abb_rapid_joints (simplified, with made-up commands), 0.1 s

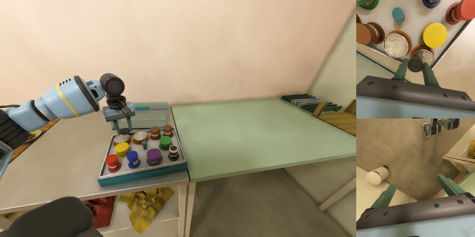R joints 38 126 25 112 136 -101 33, 339 -369 337, 0 0 -100, 0 100 0, 110. L joints 114 73 -72 96 88 -101 81, 489 478 100, 0 1 -100, -85 52 1, 38. Torso joints 345. Base. Head 30 32. Camera 212 44 447, 74 42 -53, 49 -87 0
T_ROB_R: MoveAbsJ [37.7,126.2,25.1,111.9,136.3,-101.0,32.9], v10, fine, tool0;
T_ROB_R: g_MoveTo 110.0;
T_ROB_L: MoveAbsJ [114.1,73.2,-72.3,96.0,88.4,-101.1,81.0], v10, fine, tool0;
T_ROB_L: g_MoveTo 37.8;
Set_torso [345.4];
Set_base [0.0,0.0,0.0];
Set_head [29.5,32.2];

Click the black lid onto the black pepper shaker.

T_ROB_L: MoveAbsJ [113.7,69.0,-71.2,100.2,89.1,-102.3,89.3], v300, fine, tool0;
T_ROB_L: g_MoveTo 29.9;
Set_base [0.0,0.1,0.0];
